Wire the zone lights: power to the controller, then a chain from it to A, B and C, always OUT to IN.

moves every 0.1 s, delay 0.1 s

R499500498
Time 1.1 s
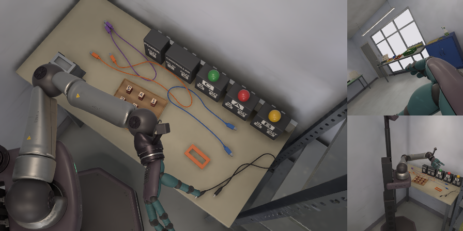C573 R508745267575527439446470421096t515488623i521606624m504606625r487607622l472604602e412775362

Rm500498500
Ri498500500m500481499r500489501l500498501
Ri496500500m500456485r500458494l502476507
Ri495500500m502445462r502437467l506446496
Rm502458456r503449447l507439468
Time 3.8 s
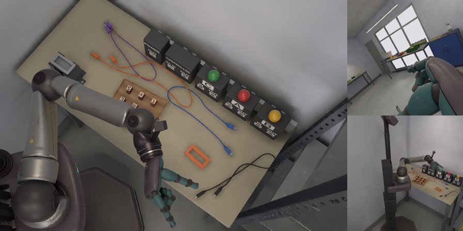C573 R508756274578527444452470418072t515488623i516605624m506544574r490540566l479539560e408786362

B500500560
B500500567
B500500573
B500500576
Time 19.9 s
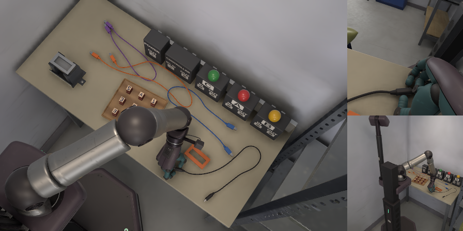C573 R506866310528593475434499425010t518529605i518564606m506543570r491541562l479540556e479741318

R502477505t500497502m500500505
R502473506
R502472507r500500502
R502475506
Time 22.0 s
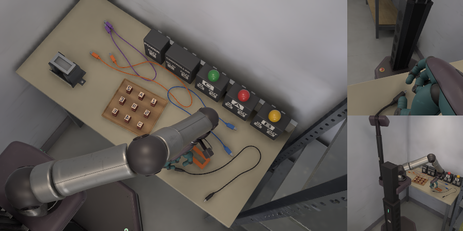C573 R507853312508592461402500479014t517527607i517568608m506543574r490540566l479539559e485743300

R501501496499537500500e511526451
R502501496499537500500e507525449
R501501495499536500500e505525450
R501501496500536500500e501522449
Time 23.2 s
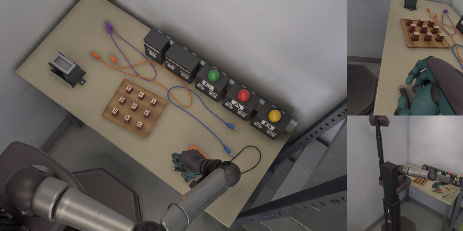C573 R507855308463591478449500586014t517527607i517568608m506543574r490540566l479539559e485766250

R500502495500537500500e471519450
R500502495500537501500e471510455
R500501495500536501500
R500501495501533501500
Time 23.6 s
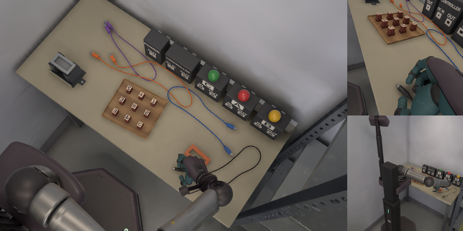C573 R507856307457590494488500599014t517527607i517568608m506543574r490540566l479539559e477772234

R500501496501529500500
R499501497500522500500
R499501498500516500500
hold
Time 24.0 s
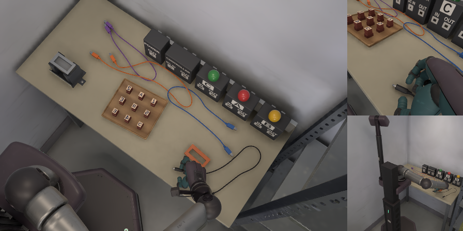C573 R508857307457590508519500598014t517527607i517568608m506543574r490540566l479539559e469771225

hold
hold
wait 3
R499503502
R499508505
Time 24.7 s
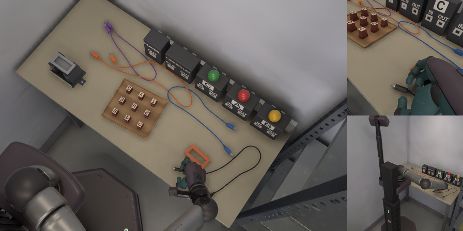C573 R508857307457590511524500597014t517527607i517568608m506543574r490540566l479539559e467771223

R499515508
R499520510
R498521509
R498519507
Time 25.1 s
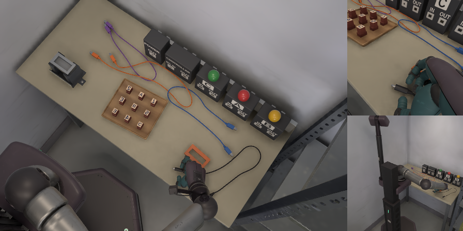C573 R508861308457590511524500597014t517527607i517568608m506543574r490540566l479539559e469773224

R498515504
R499510501
hold
hold
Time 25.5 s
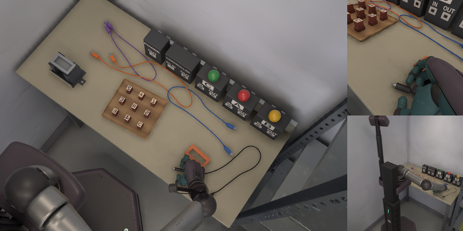C573 R508866310457590511524500597014t518526606i517567607m506543574r490540566l479539559e470777226

hold
R498502501t498500501
R498500501t499505501i501496501
hold
Ri500495500
Rt499502500i500495500
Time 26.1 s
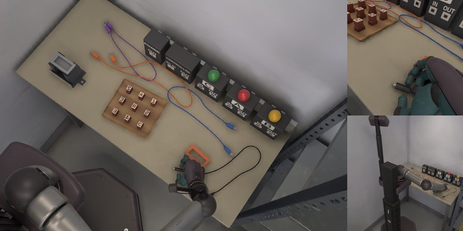C573 R508866310458590511524500597010t518529606i518565608m506543574r490540566l479539559e470776226

Ri500495500
Rt499502500i500495500
Rt500503500i501495500
Rt500503500i501495500
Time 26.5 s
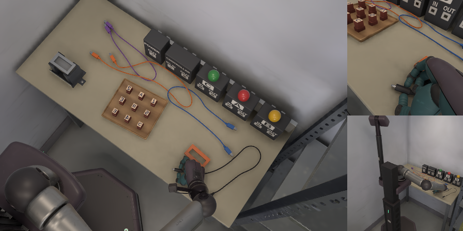C573 R507866310457590511524500597005t518532606i518559608m506543574r490540566l479539559e470776226

Ri500499500
Rt500501499i500498499
Rt500503498i501496498m500500497r500500497l500501498
Rt500505497i501494497l501500497
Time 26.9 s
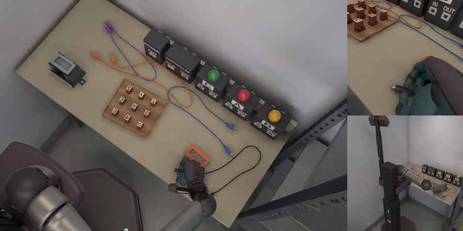C573 R507866310457590511524500597002t518533606i519557608m506543574r490540566l479539559e470777226

R499500500i501495497m500500497r500500497l501500497
Rt500506498i501494497m500500497r500500497l501501497
Rt500505499m500500497l501501497
Rt500502499i500496499m500500497r500500497
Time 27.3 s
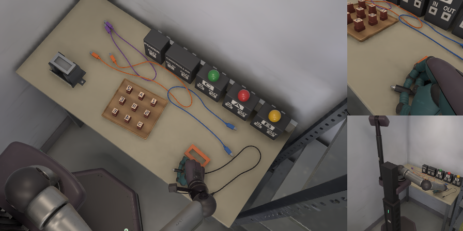C573 R507866310457590511524500597001t518534606i519556607m506543570r490540562l479539556e470777226

Rt500502499i500497499m500500497r500501497l500501498
R499499500t500503499i500496499m500500497
R499498500i501495498r500501498
R499495500t500504498m500501498r500501498l500501499
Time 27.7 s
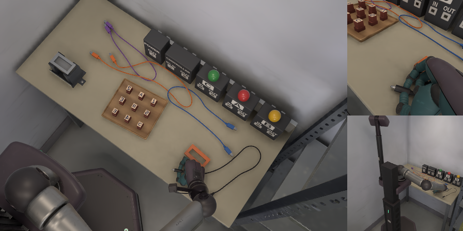C573 R507866310457590511524500597001t518534606i519557608m506543566r490541559l479541553e470777226

R499490500m500501498l500501498
R499484500t500502499i500497498m500501499l500500499
R499479500m500500501r500500501l500499501
R499477500m500500502
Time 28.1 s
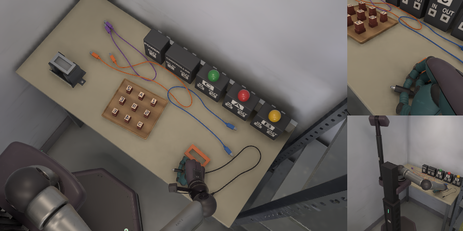C573 R507863310457590511524500597001t518534606i519556608m506544564r490542557l478542552e470775225

R499478500r500500502
R499482500
R499487501
R499492501
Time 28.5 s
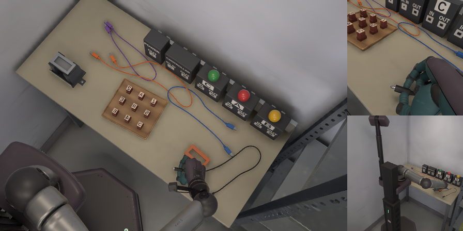C573 R507857310458590511524500597002t518534606i518557608m506544566r490542559l478541553e469770224

hold
hold
hold
R499496501500497500500
R499493502500492500500
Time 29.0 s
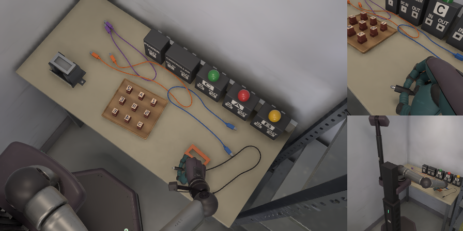C573 R508855310457590511524500597002t518534606i518557608m506544566r490542559l478541553e469769224

R500487505500485500500
R500481507499477500500
R501475508499470500500
R501470510500464500500
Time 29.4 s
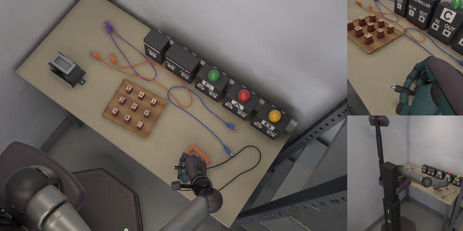C573 R508851311456590505510500599002t518534606i518557608m506544566r490542559l478541553e472768228

R501467510500461500500
R501466511500460500500i501496498m500500501l501500501
R500465511500459500500t500503499i501495498l501500500
R500466512499459501500t500504498i501495497m500500499r500500499
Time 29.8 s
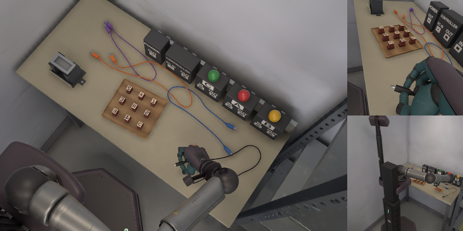C573 R508842313459590487469500595002t518534606i518557608m506544566r490542559l478540553e480765240

R500466514499459501500i501494497m500500498r500501498l500501498e521492551
R501468516498460502500t501505498m500500497
R501470519497460502500t501506497i501494496m500501498r500501498
R502471522496460502500
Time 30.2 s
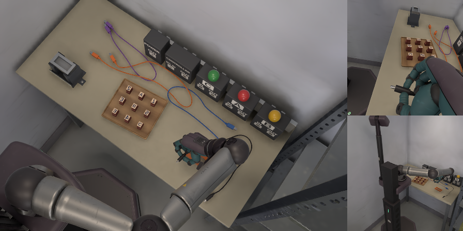C573 R509831317468590469430500572001t518534606i519556608m507544565r490543558l478541552e487762256

R502472524495460502500
R502472524495460502500i501494497m500500499l500500499e502467575
R502473524495459502500e490447586
R502471524494460501500t500504498i501495497r499500499e478436594
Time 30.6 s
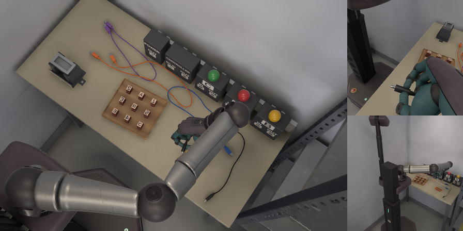C573 R511822324484587454406500534001t518534606i519556607m507545563r490543557l478542551e491758277

R503470525495460500500t500502499i501497498e468441591
R503470524495460499500m500500502r500500501l501500501e464453579
R502472525496460499500m500499503r500499502l501499502e467466562
R500474527495460499500e471476547
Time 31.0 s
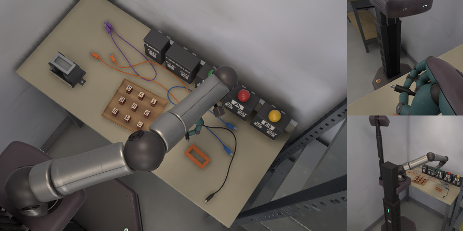C573 R513813331506584446401501490002t518534606i519557608m507545563r490543556l478541551e482738305

R497478532496460499500l500500502
R494482536496460498500m500500501r500500501l500500501
R493484539497459498500
R491486541497459497500m500500501
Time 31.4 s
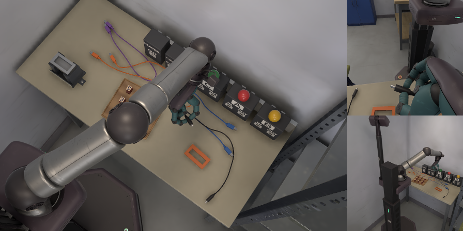C573 R514806342531582451415500447001t518534606i519557608m507544566r490542558l478541553e473731318

R491486542498459497500e469479525
R490487542498460497500e468478522
R490487541498460497500
R490488541499460497500
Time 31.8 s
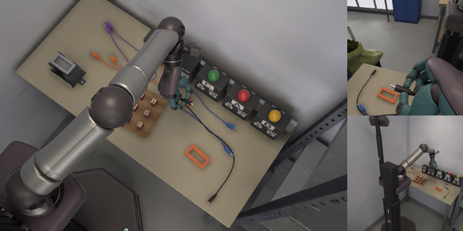C573 R512802356552579468447500415001t518534606i519557608m507544566r490542559l478541553e464724326

R490493540500459498500
R488500539500459498500
R486511536500459499500
R483521535500460500500
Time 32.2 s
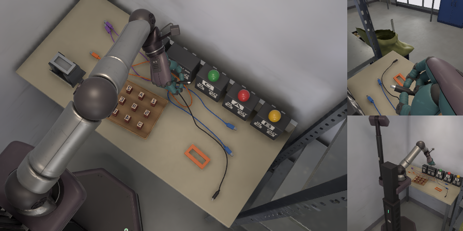C573 R509799370563577494490500401001t518534606i519557608m507544566r490542559l478541553e457718328

R481530533500460501500
R480536532500460502500
R480540530499461502500t500503499i500495498m500500499
R480542527499463503500t501504499m500500498r500500499l500501499
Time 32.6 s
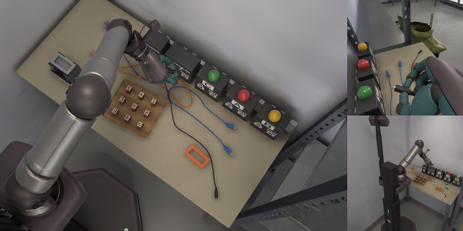C573 R504808383559578521534500406001t518534606i519557608m507544566r490542559l478541553e454716328

R482547524497468505500t501505498i501494497r500501498
R485552520496474506500t501506497m500501498l500501498
R488558516494481507500i501494497m500501498r500501498
R490562513493487508500
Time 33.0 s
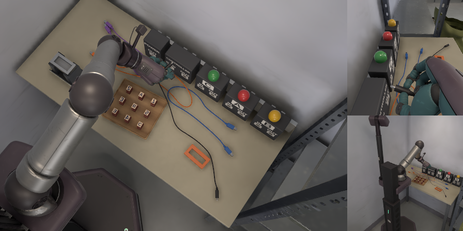C573 R497823392544581539566500425001t518534606i519556608m507544564r490543557l478542552e455719331

R492563511492491508500
R495560509493493507500t500505498i501495498
R498552508494495506500t500504498i501496498
R500541507496496504500t500505498i501495497
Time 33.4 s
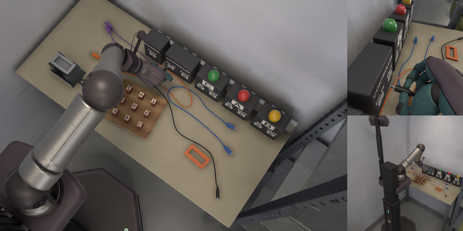C573 R494843397532587537575500434002t518534606i519556608m507545563r490543556l478542551e459732338

R501528506t501504498
R502518504499499501500t500502499i500497498m500500501
Rm500499502r500499501l501499501
Rm500499503r500499502l501499502
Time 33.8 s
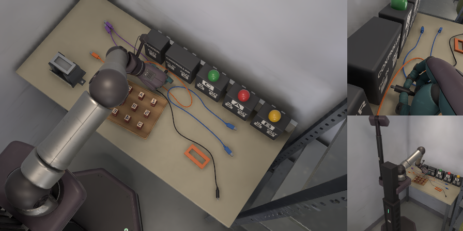C573 R494855399528590534577500437002t519534606i519556608m507545563r490543556l478542551e461740343

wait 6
R500499498
hold
hold
hold
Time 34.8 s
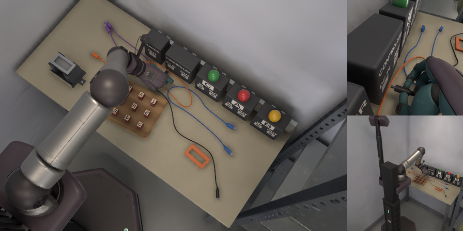C573 R494856399528590534577500437001t518534606i518556608m507544566r490542558l479541553e461741343

R501499500501499499500
R503499501502497498500
R504499502503496497500
R505498503504495497500
R505498503
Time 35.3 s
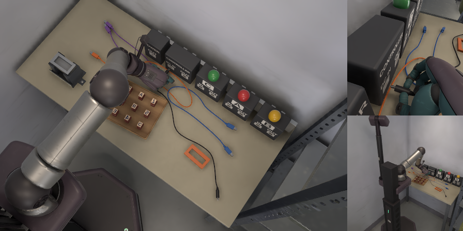C573 R495855400528589536579500438001t518534606i518556608m507544566r490542558l479541553e461741343

R505498503
R504499502501499499500
R503499502
hold
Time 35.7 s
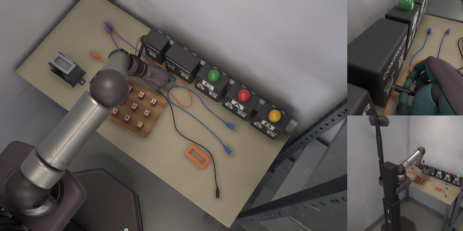C573 R497855401529587539581500441001t518534606i519556608m507544566r490542558l479541553e461741343

hold
Rt501503498m500500501r500500501l500500501
Rt501504498i501496498m500501500r499500500
Ri501495498m500501499r500500499l500500499
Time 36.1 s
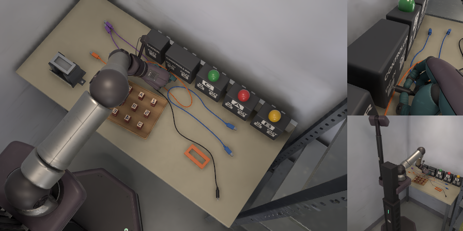C573 R497855401529587540581500441001t518534606i519557608m507544566r490542559l479541553e461741343

Rt500505498i501494497m500501498r500501498l500501498
R501500501t501511495i502489494m500500499r500500499l501500499
R501500502t502518489i504483488
R501499504t503523485i505479484
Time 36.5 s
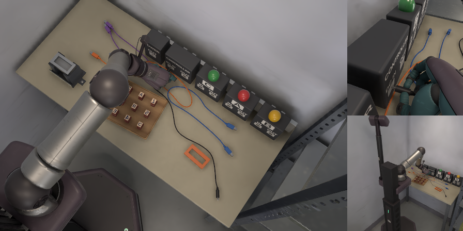C573 R497855401529587540581500441001t518535606i519556608m507545565r490542558l478541552e461741343

R502499506m500500499r500501499l500501499
R502499507t504523486i505478484
R503499507m500500498r500501498
hold
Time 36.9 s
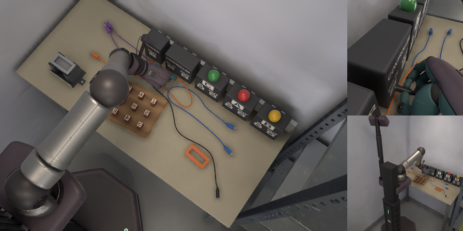C573 R497855402529587539581500441000t517536606i519556608m507545564r490543557l478542551e461742343

R502498506
hold
hold
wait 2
R502497506
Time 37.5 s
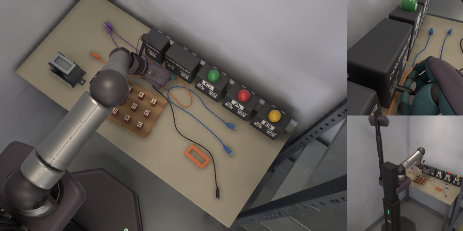C573 R498855403529587539581500441000t517536606i518557608m507545563r490543556l478542551e461742344

R502496507
R502496510
R502496511
R501496511
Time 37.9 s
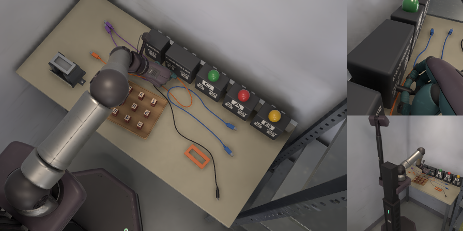C573 R498855404529587539580500441000t517536606i518557608m507545563r490543556l478542551e461743344

R502496512
hold
hold
hold
R501497507
